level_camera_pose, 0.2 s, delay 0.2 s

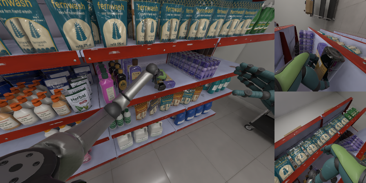R 318 143 250, -81 -8 58, 57 -35 74, 96, tips 15 -12 123, 21 106 124, 4 106 125, -13 107 122, -28 104 102. L 167 389 658, -13 75 65, -98 1 -21, 63, tips 18 -8 125, 21 -86 125, 3 -86 125, -13 -79 122, -27 -81 109. Camera 465, 0 61 79, 100 0 0
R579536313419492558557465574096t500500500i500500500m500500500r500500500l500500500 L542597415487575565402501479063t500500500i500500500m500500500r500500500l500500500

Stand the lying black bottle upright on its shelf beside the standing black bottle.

R579536312 L542595411486571569402501479049t498453488i500529496m501517497r500503500
